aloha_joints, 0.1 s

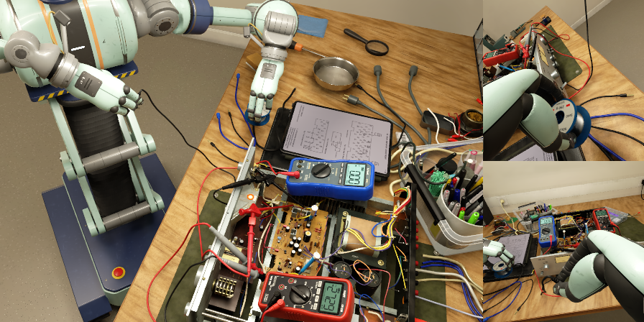R joints 140 37 -112 125 -74 29 -100, 392 50 292, -25 57 -78, 92 40 0, 0, tips 16 37 124, 16 53 125, 6 45 63, -10 44 56. L joints -14 70 38 129 96 -83 -13, 373 368 121, 1 0 -100, -72 70 0, 38, tips 14 -21 123, 23 -75 125, 6 -73 124, -10 -43 56. Torso joints 259. Camera 1066 -112 879, -55 35 -75, 49 87 5
[-0.243, 1.217, 0.662, 2.252, 1.684, -1.449, -0.230, 0.39, 0.014, -0.021, 0.123, 0.023, -0.075, 0.125, 0.006, -0.073, 0.124, -0.010, -0.043, 0.056, 2.445, 0.643, -1.954, 2.184, -1.286, 0.511, -1.737, 0.00, 0.016, 0.037, 0.124, 0.016, 0.053, 0.125, 0.006, 0.045, 0.063, -0.010, 0.044, 0.056, 0.259]

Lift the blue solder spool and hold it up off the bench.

[-0.243, 1.218, 0.664, 2.251, 1.685, -1.450, -0.230, 0.23, 0.017, -0.041, 0.118, 0.022, -0.062, 0.122, 0.006, -0.064, 0.122, -0.010, -0.042, 0.056, 2.445, 0.645, -1.956, 2.186, -1.289, 0.508, -1.735, 0.00, 0.019, 0.054, 0.118, 0.019, 0.037, 0.118, 0.006, 0.045, 0.063, -0.010, 0.044, 0.056, 0.259]
